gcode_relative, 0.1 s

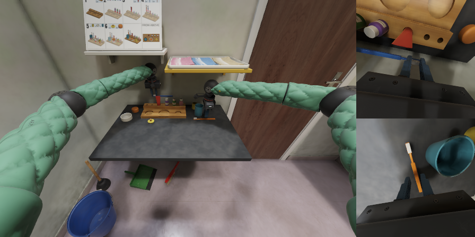R 864 -197 51, 10 1 -99, 99 0 10, 26. L 1054 191 116, 21 1 -98, 0 100 1, 21. Base. Head 0 34. Camera 154 -1 514, 82 0 -58, 0 -100 0

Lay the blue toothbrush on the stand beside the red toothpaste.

T2 G91 G1 X-1.0 Y2.0 Z2.5 A-0.2 B-1.2 C0.0 S13.0
